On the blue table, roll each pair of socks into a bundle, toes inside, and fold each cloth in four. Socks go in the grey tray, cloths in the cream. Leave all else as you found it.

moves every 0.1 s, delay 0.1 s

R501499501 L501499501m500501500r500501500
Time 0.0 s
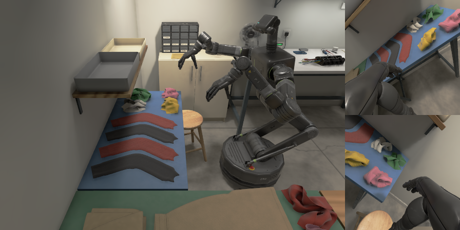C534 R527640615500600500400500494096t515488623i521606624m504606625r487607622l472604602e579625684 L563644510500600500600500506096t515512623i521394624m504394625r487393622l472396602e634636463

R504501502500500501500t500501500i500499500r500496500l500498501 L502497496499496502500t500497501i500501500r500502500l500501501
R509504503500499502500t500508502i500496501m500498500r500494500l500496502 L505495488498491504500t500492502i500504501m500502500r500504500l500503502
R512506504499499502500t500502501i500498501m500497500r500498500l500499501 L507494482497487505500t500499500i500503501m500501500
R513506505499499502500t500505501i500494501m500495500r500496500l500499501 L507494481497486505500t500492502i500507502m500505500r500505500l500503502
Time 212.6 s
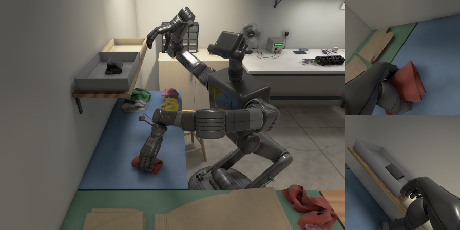C534 R479581528464592484415461463062t515508624i521585625m504585625r488586621l473588610e503601599 L471682424499600498549502587059t515486625i521413626m504411625r488413621l472411609e531603391

Lt500493499i500507500m500507500r500507500l500506500
Lt500493499i500507499m500507499r500507500l500506500
Lt500493499i500507499m500507499r500507500l500506500
Lt500493499i500507499m500506500r500507500l500506500
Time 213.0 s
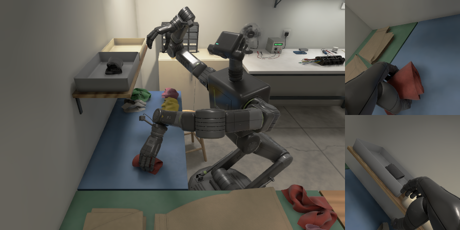C534 R479581528464592484415461463062t515508624i521585625m504585625r488586621l473588610e503601599 L471682424499600498549502587044t515479624i521421625m504420625r488421621l472419609e531603391

Lm500505500r500506500l500505500
Lt500495499i500505500m500505500r500505500l500505500
Lt500495500i500505500m500504500r500504500l500504500
Lt500495500m500504500r500504500l500504500
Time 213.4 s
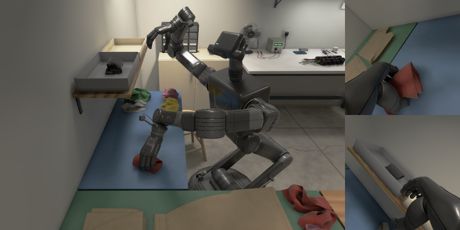C534 R479581528464592484415461463062t515508624i521585625m504585625r488586621l473588610e503601599 L471682424499600498549502587032t515474623i521427625m504426625r488428622l472426609e531603391

Lt500494499i500505499m500504500r500504500l500504500
Lt500494498i500505499m500504499r500504500l500504500
Lt500494498i500505499m500504499r500504500l500504500
Lm500503500
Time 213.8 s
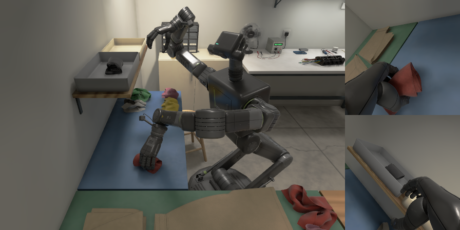C534 R479581528464592484415461463062t515508624i521585625m504585625r488586621l473588610e503601599 L471682424499600498549502587023t515469623i521432624m504430624r487432622l472431609e531603391

Li500503500
Lt500496500i500503500m500502500r500502500
Li500503500m500502500l500501500
Lt500495500i500504500m500502500r500502500l500502500
Lt501494499i500504499m500503500r500503500l500503500
Li500505499
Lt500494499i500505499m500503500r500503500l501502500
Ll501502500
Lt500494498i500505499m500503499r500502500
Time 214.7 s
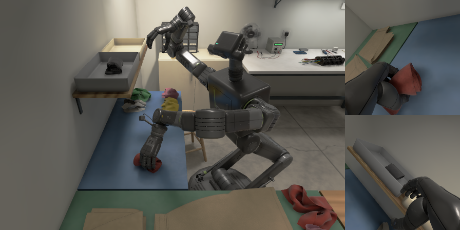C534 R479581528464592484415461463062t515508624i521585625m504585625r488586621l473588610e503601599 L471682424499600498549502587016t515467623i521435625m504435625r487438622l473436610e531603391

Lt501493498m500503499r500503500l500502500
Li500505499
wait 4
L505491502500503500500i499505499
L508482504500505499500
L509478505501506500500m500502500e509484496
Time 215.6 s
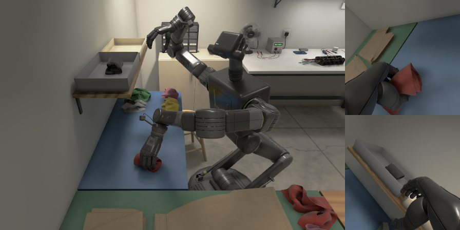C534 R479581528464592484415461463062t515508624i521585625m504585625r488586621l473588610e503601599 L472681425499600498551502586015t516466623i521436625m504437625r487440622l472438610e531602391

L509478506501507500500l500501500
L509478505501507499500t500492498
L509479505501507499500i500505499m500502499
L509478507500509500500r500501499
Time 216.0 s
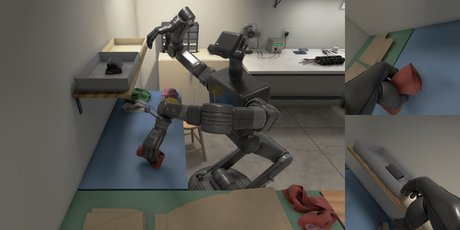C534 R479581528464592484415461463062t515508624i521585625m504585625r488586621l473588610e503601599 L476672427500600500559501581015t516466623i521436625m504437625r487440622l472439610e535596389

L509477510499512501500i500506499m500503499r500502499
L509476511499513501500
L509475510499513502500t500492498l500501500e513484497
L510476509499513502500
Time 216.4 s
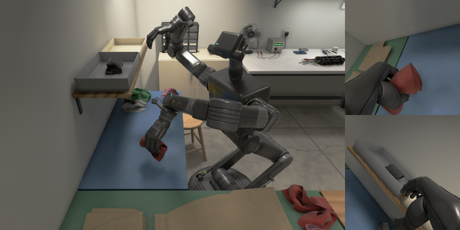C534 R479581528464592484415461463062t515508624i521585625m504585625r488586621l473588610e503601599 L479662431499600499571502570014t516466623i521437625m504438625r487441622l472439610e540591387

L510476510499513501500
L509476510499513501500i500506498r500501500
L508478509499513501500l500501500
L506486506500508501500
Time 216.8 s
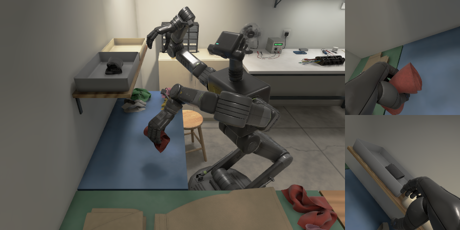C534 R479581528464592484415461463062t515508624i521585625m504585625r488586621l473588610e503601599 L483652436496600497584505555013t517466623i521437625m504438625r487441621l472440610e545585385

Lt499491498m500503500
hold
hold
Lt499491497i500507499m500503499r500502500l500501500
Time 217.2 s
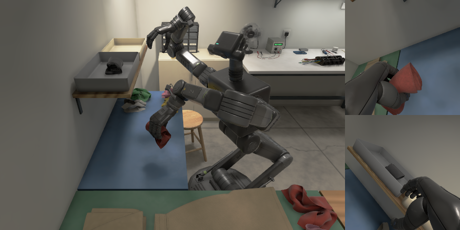C534 R479581528464592484415461463062t515508624i521585625m504585625r488586621l473588610e503601599 L484649438495600498587505549013t517466624i521437625m504439625r487442622l472441610e547584384

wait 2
Lt499490497
Li500507498m500503499
L501498500
L502486503499503502500r501502500
L502471507498507504500
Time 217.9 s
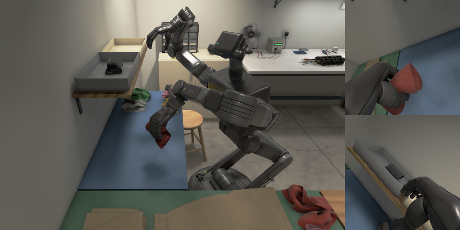C534 R479581528464592484415461463062t515508624i521585625m504585625r488586621l473588610e503601599 L484648438495600498587505548012t517466624i521437626m504439625r487443622l472442610e547584384

L503463509498509505500e513485501
L503461509498509506500e514484502
L502461509498509506500e513487501
L502463509498509506500e512490501
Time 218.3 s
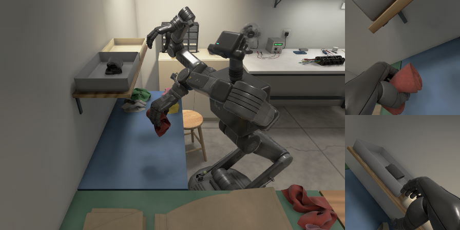C534 R479581528464592484416461463062t515508624i521585625m504585625r488586621l473588610e503601599 L484633442487599495592514537012t517466624i521437626m504439625r488444622l472442610e552578384

L502463509499509506500e512490501
L502462509499509506500
L502462509498509506500
L502463509498508506500
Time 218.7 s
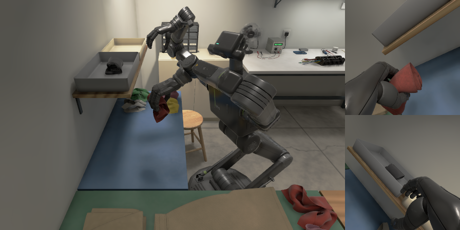C534 R479581528464592484415461463062t515508624i521585625m504585625r488586621l473588610e503601599 L484619445479598495594522525012t517465624i521438626m504439625r488444622l472442610e558574385

L500461509499507506500l500501500
L498460509499506506500e507490506
L496460509499506506500e506489509
L496459509499505506500
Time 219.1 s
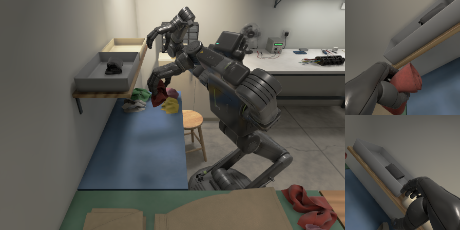C534 R479581528464592484415461463062t515508624i521585625m504585625r488586621l473588610e503601599 L483600450469595496594532513012t517465624i521438626m504439625r488444622l472442610e561571386

L496459509500505506500
L496460509500505505500
L495460508500505506500
L495460508500505506500m501503499e501492511
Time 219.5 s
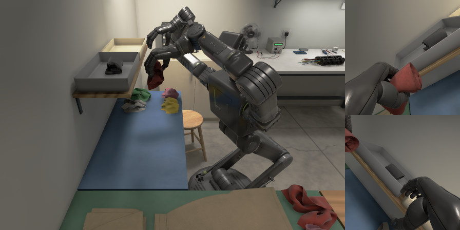C534 R479581528464592484415461463062t515508624i521585625m504585625r488586621l473588610e503601599 L480583454461592498592539506012t517465624i521438626m504439625r488444622l472443610e561567390

L486464508500504505500e495492515
L474470507500503503500e486495519
L467474506500502503500m500503499
L465476505500502502500
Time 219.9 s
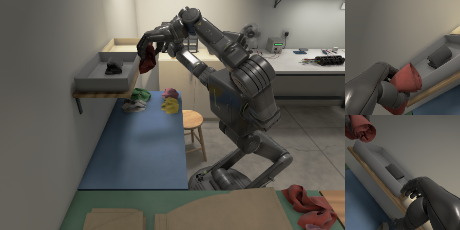C534 R480581528464592484416461463062t515508624i521585625m504585625r488586621l473588610e503601599 L471568458456590500590544501012t517465624i521438626m504440625r488444622l472443610e559564396

L466484504
L466496502500501500500
L466504501
L465505501500501499500
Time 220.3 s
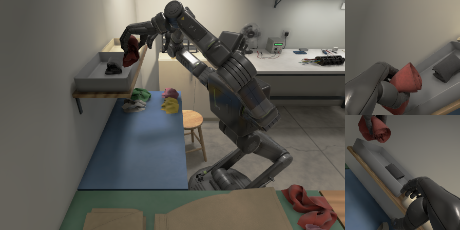C534 R479581528464592484415461463062t515508624i521585625m504585625r488586621l473588610e503601599 L456564460456590500590544499012t517465624i521438626m504440625r488444622l472443610e549565406

L465505501
L465505502500500499500
L466504502500500499500
L467504502500501498500
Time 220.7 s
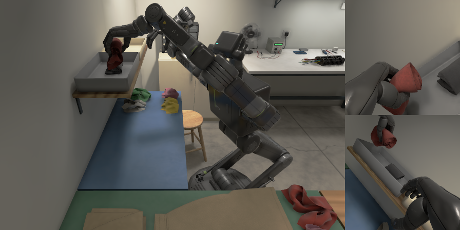C534 R479581528464592484415461463062t515508624i521585625m504585625r488586621l473588610e503601599 L440566461458591501591542499012t517465624i521438626m504440625r488444622l472443610e539570416

L475511500500501498500
L486518499500500497500
L493521497500499497500e494507503
L494522498500500497500e495507501
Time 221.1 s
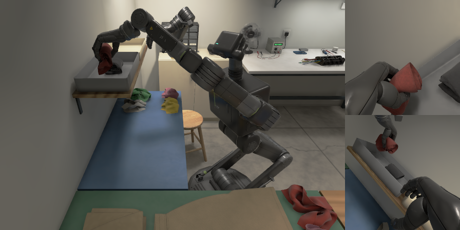C534 R479581528464592484415461463062t515508624i521585625m504585625r488586621l473588610e503601599 L430573462463593501593537498012t517465624i521438626m504440625r488444622l472443610e532576427

L494522498500500496500
L494522499500500496500
L499519500500500496500
L506514500500500495500
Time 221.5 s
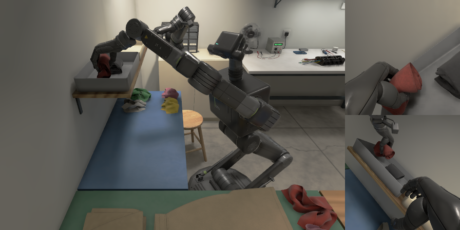C534 R479581528464592484415461463062t515508624i521585625m504585625r488586621l473588610e503601598 L427583461468595501595532498012t517465624i521438626m504440625r488444622l472443610e529579428

L510510499500500494500
L511510500500500495500
L510511500500500495500
L509511499500500495500
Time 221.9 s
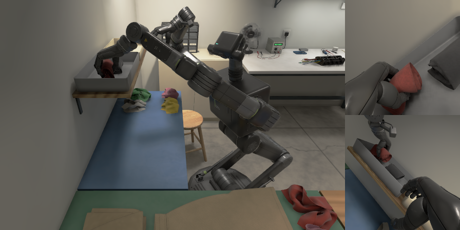C534 R479581528464592484415461463062t515508624i521585625m504585625r488586621l473588610e503601598 L431588461476597501597524498011t517465624i521438626m504440625r488444622l472443610e529580425

L507507499500500496500
hold
hold
hold
hold
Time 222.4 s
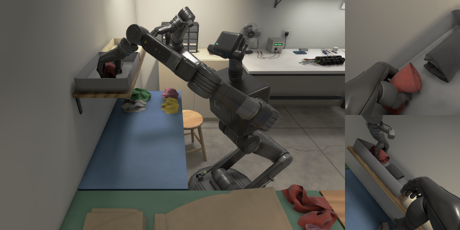C534 R479581528464592484415461463062t515508624i521585625m504585625r488586621l473588610e503601598 L432591461480598501598520498011t517465624i521438626m504440625r488444622l472443610e528581424

hold
L503498499
hold
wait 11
L500502499500500498500
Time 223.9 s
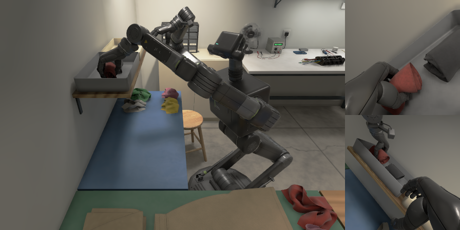C534 R479581528464592484415461463062t515508624i521585625m504585625r488586621l473588610e503601598 L433591461480598500598520498011t517465624i521438626m504440625r488444622l472443610e529581423

L498505499500500496500t499488496i499508498m500503499
L497506500500500495500t499487496
L498506500500500495500
Lm500504499
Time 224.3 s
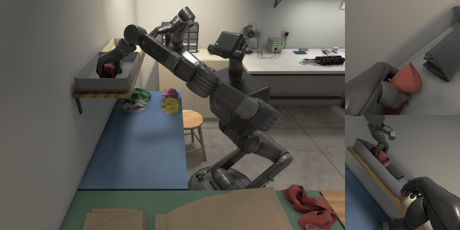C534 R479581528464592484415461463062t515508624i521585625m504585625r488586621l473588610e503601598 L432593461485599500599515498011t517465624i521439626m504440625r488444622l472443610e527582428

L502501499500500499500i500508497
Lt499491497i500506498m500502499r500499500l500499500
Lt499499499i500502499m500499499r500495500l500495500
Lt498507501i500497500m500494500r500493499l501492500
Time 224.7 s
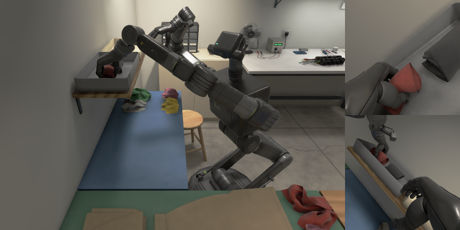C534 R479581528464592484415461463062t515508624i521585625m504585625r488586621l473588610e503601598 L432594461488599500599512498010t517464624i520438625m504441625r488444622l472442610e526583430

Lt498507501i501496500r500492499
Lt498507501m500495501r500494500l500494500
Lt498506500
L502500499t498506501m500499500
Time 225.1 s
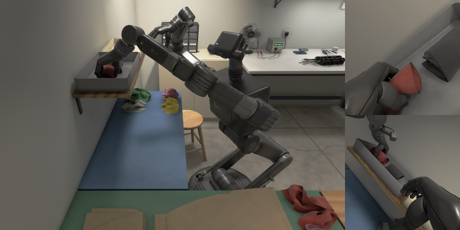C534 R479581528464592484415461463062t515508624i521585625m504585625r488586621l473588610e503601598 L431594461488599500599512498019t516469624i521434625m504435625r488435621l473434610e526583431

Lt498508501i500498500m500498500r500498500l500497500
Lt499510501i500496500m500497500r500496500l500496500
Lt499510501i500496500
Lt499510500i500498500
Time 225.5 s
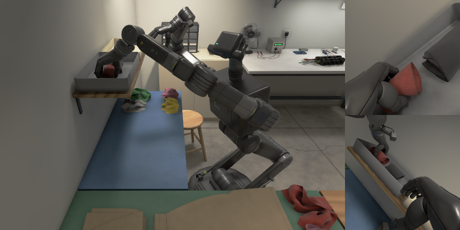C534 R479581528464592484415461463062t515508624i521585625m504585625r488586621l473588610e503601598 L432594461488599500599512498026t515473624i521432625m504432625r488433622l472430610e526583431

Lt499510500i500499500m500498500r500498500l500497500
Lt499512500i499498500m500496500r500496500l500496500
hold
Lt500509501i500498500
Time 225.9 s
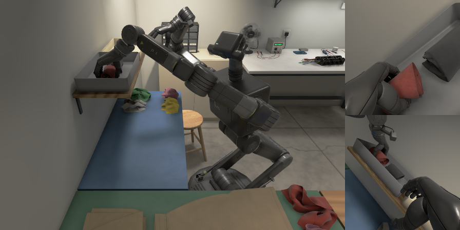C534 R479581528464592484415461463062t515508624i521585625m504585625r488586621l473588610e503601598 L432594461488599500599512498035t514479624i521429625m504429626r488429622l472427610e526583431

Lt501510501i500496500m500497500r500497500l500496500
L502501500t501510501m500496500r500496500
Lt501510500i500497500
hold
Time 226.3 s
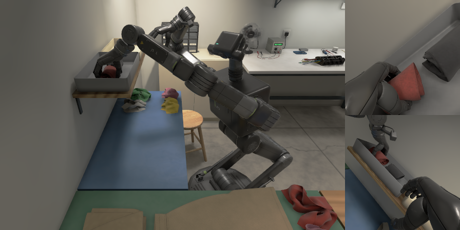C534 R479581528464592484415461463062t515508624i521585625m504585625r488586621l473588610e503601598 L432594461488599500599512498044t514484624i521425626m504425626r488425622l472422610e526583431

Lt501510500i500497500m500497500r500497500l500497500
Lt501510500i500496500m500496500r500496500l500496500
hold
Lt500507500
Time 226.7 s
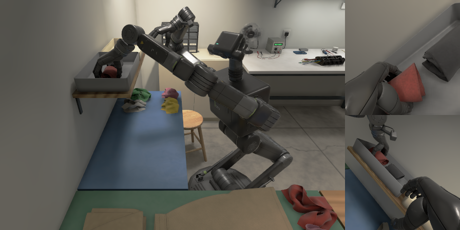C534 R479581528464592484415461463062t515508624i521585625m504585625r488586621l473588610e503601598 L432594461488599500599512498052t515488624i521422626m504421626r488421622l472419610e526583431

Lt500508500i500497500m500497500r500497500l501496500
Lt500508500i500496500m500497500r500496500
hold
L501502499t500506500
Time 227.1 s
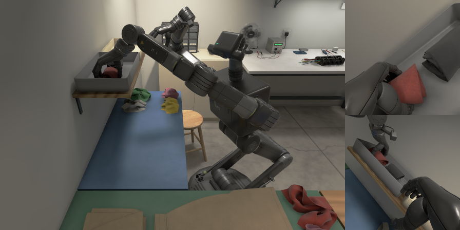C534 R479581528464592484415461463062t515508624i521585625m504585625r488586621l473588610e503601598 L432594461488599500599512498060t515492624i521418626m504418626r488417622l473415610e526583431

Lt500507500i500497500m500496500r500497500l500497499
Lt500507500i500496500r500496500l500498500
L501502500
Ll500499500
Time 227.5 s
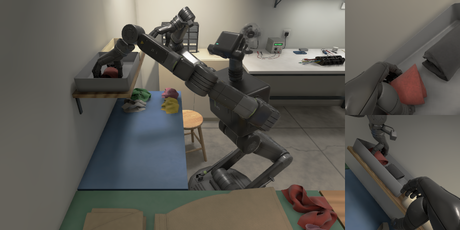C534 R479581528464592484415461463062t515508624i521585625m504585625r488586621l473588610e503601598 L432593461489599500599511498067t516496624i521414626m503414626r488413622l473412609e526583431

Lt500507500i500496500m501496500r500497500l500496499
Lm501495500r500496500l500495498
hold
Lt499504499
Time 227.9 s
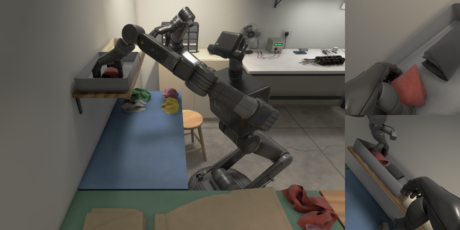C534 R479581528464592484415461463062t515508624i521585625m504585625r488586621l473588610e503601598 L432593461489599500599511498075t515500625i521410626m504410626r488410622l473409608e526583431

Lt499507499i500496500m500496500r500496500l500496499
Ll500497499
Lt500505499
Lt500502500
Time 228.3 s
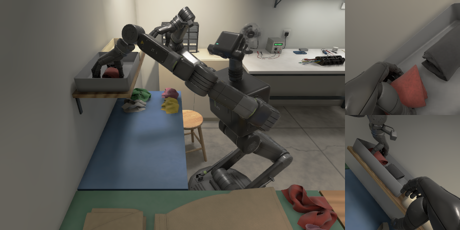C534 R479581528464592484415461463062t515508624i521585625m504585625r488586621l473588610e503601598 L432594461489599500599511498084t515505624i521406626m504406626r488405622l473404607e526583431

L501500499
L502489499500500504500t500499500
L503477499500500508500t500498500
L505468498500500510500t500496500
